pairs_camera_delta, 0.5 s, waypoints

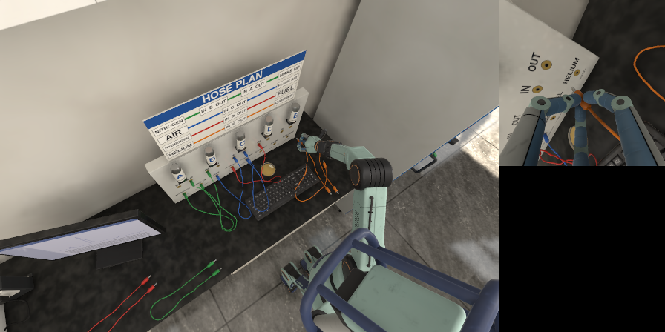R 295 -137 1283, -38 -23 89, 34 87 37, 9, tips 0 -10 142, 12 5 144, -13 5 144. Base. Camera 1216, 1 -46 -89

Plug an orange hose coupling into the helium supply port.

position x=-25 y=-3 z=+81 rotation rx=+0.1 ry=+0.1 rz=-1.2 grip=-8 thumb thumb_x=+0 thumb_y=+2 thumb_z=-1 index index_x=-11 index_y=-4 index_z=-6 middle middle_x=+12 middle_y=-4 middle_z=-6 | base forward=+0 left=+0 turn_left=+0.0
